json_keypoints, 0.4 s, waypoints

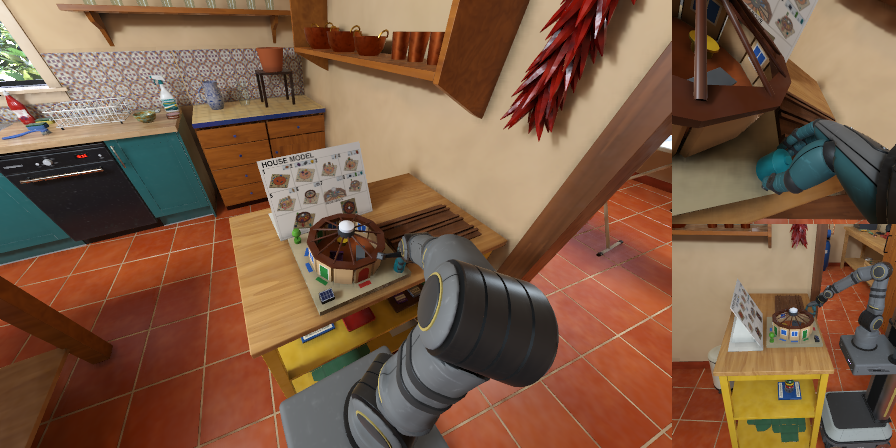R 340 -260 52, -1 -1 -100, 76 -65 0, 34, tips 12 18 106, 18 64 106, 3 64 107. Base. Camera 15 122 614, 68 -33 -65, -43 -90 0
{"arm": {"points": [341.3, -258.7, 171.9, 320.0, -242.2, 51.9, 360.8, -277.5, 51.9], "thumb": [12.2, 17.6, 106.4], "index": [18.0, 64.4, 106.2], "middle": [3.2, 63.8, 106.9]}, "base": [0.0, 0.0, 0.000]}

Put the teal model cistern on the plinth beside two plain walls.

{"arm": {"points": [341.3, -258.7, 171.9, 309.4, -233.0, 51.9, 371.5, -286.7, 51.9], "thumb": [13.2, 2.8, 104.2], "index": [18.1, 77.3, 104.7], "middle": [3.2, 76.6, 105.1]}, "base": [0.1, -0.2, 0.000]}
